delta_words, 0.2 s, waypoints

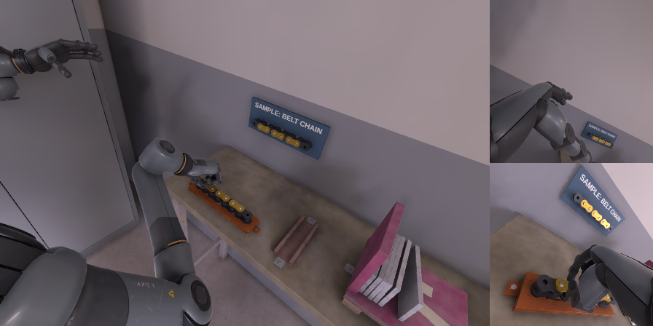R -60 515 558, 22 97 11, 85 -24 46, 0, tips 17 39 108, 24 50 109, 6 44 74, -13 40 66. L -456 203 700, 96 19 -22, -28 39 -88, 96, tips 17 13 122, 29 -106 123, 6 -107 125, -18 -107 121. Base. Camera 568, 6 60 80, 99 -10 0

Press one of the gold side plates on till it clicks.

R right 1 down 15 near 1 open 1t500502499i500498499m500500498r500500497 L right 0
